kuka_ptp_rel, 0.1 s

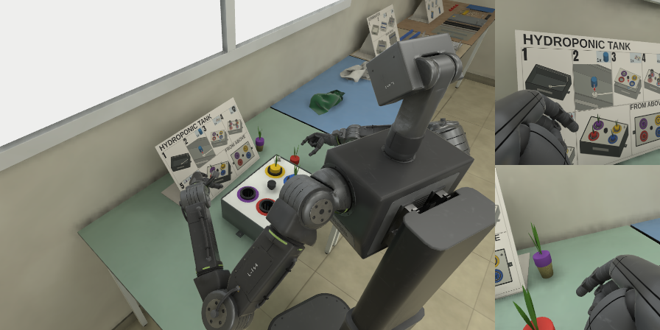R joints 43 57 -72 99 46 -14 81, 542 -161 100, 10 76 -65, 99 -13 0, 42, tips 13 2 105, 13 76 106, 5 37 62, -9 34 55, -18 33 50. L joints -21 43 23 126 64 -52 47, 442 302 201, 29 -71 -64, -93 -37 0, 41, tips 13 -2 105, 12 -76 106, 5 -36 62, -8 -34 55, -18 -33 50. Torso joints 829. Base. Camera -264 518 947, 66 -32 -68, -44 -90 0

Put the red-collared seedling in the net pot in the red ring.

R: PTP_REL {A1 -1.27, A2 -1.90, A3 1.09, A4 -1.09, A5 -1.72, A6 -0.48, A7 0.37}
R: GRIP(41.9)
L: GRIP(41.3)
